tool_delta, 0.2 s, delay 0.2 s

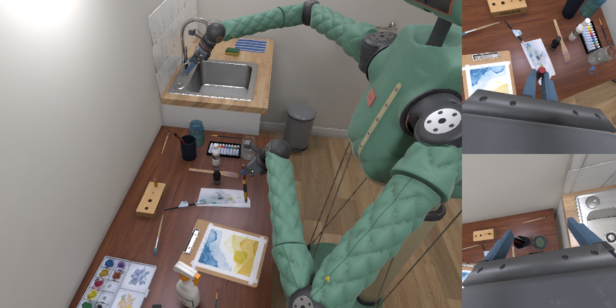R -183 693 1421, -61 79 5, 8 0 100, 109. L 77 864 878, -47 81 36, 60 0 80, 12. Base. Camera 1130, 2 66 75, 100 -2 0

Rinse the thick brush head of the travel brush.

R500500501 L554583513495501508488 B500500500
